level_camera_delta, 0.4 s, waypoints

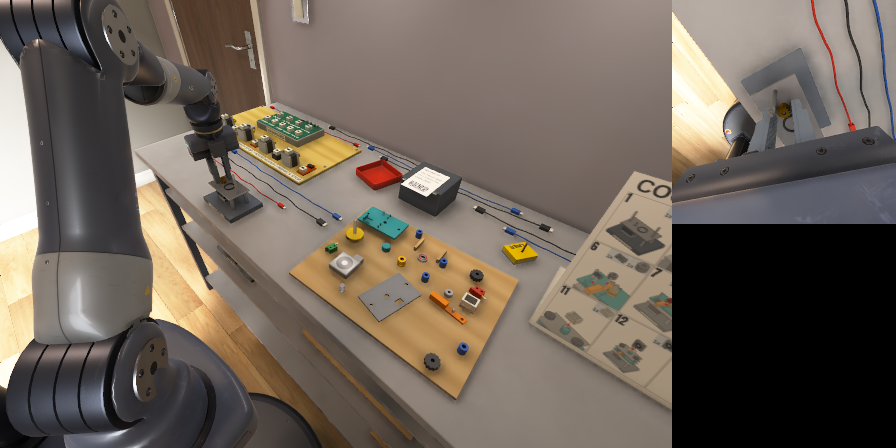R -299 442 679, 0 100 0, 82 0 57, 21. Base. Camera 522, 0 67 74, 100 0 0

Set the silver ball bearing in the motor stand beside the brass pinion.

R500498500499500500498 B500500500
